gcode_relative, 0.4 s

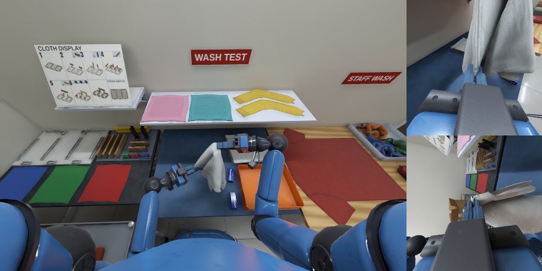R 460 -75 1195, 19 92 -35, 30 -40 -87, 5. L 436 42 1031, 54 -77 -33, -84 -51 -17, 8. Base. Head 0 50. Camera 108 0 1688, 64 0 -77, 0 -100 0

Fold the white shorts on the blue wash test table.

T1 G91 G1 X0.0 Y0.0 Z0.0 A0.0 B0.0 C0.0 S0.0
T2 G91 G1 X-0.6 Y-0.1 Z-0.3 A0.0 B0.0 C0.0 S46.8
